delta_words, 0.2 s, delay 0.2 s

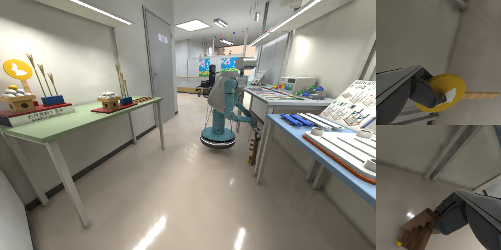R 756 704 1334, -4 100 7, 59 8 -80, 6, tips 14 32 124, 21 53 125, 5 54 125. L 880 689 1723, 19 88 44, -90 -2 43, 3, tips 14 -35 124, 19 -53 126, 4 -54 125. Base. Camera 1036, -1 37 93, 100 1 0

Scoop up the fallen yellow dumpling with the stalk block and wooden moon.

R right 4 up 2 away 3 tipaway 1 ccw 18 tipleft 1 close 6t506530487i498476487m500491495 L up 1 close 3t501476490i500516493m500506497
